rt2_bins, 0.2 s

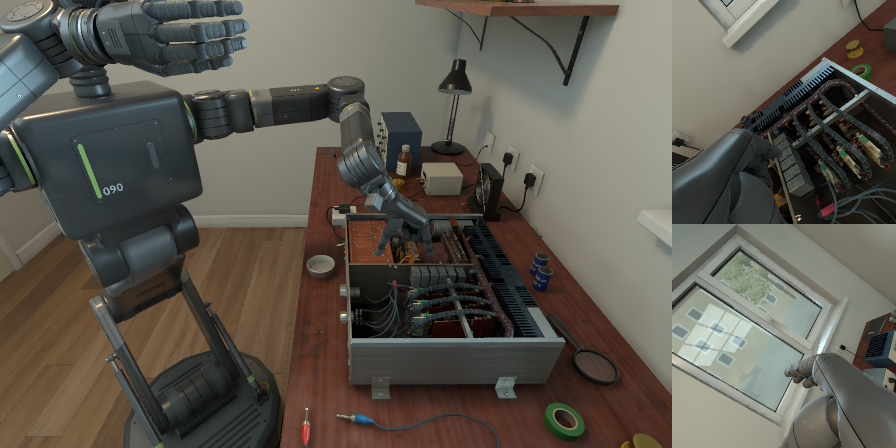R 387 75 664, 30 95 9, 96 -30 -2, 96, tips 15 -12 123, 21 106 124, 4 106 125, -13 107 122, -28 104 102. L 493 375 205, 0 0 -100, -71 -70 0, 70, tips 15 12 123, 15 -101 125, 6 -44 74, -10 -40 66, -21 -39 60. Camera 842 -183 684, -60 59 -54, 71 71 -1

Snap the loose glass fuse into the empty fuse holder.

0 128 128 128 128 128 128 0 128 128 128 128 128 128 128 128 128 128 128 128 128 128 128 118 112 128 128 128 128 118 128 115 129 128 139 130 128 128 128 128 128 128 128 128 128
